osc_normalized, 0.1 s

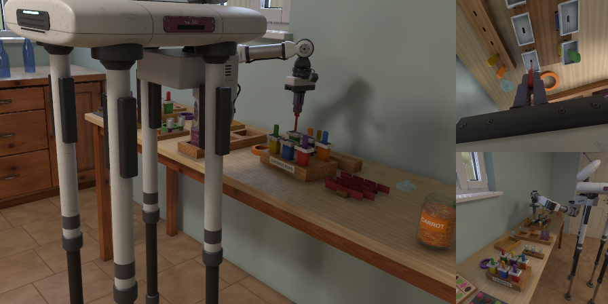R 682 37 1064, -1 1 -100, -99 12 1, 6. Base. Camera -589 -966 1407, 65 70 -31, 74 -67 4

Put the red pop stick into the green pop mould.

[0.005, -0.001, -0.020, 0.000, 0.000, 0.000, 1.00, 0.000, 0.000, 0.000]
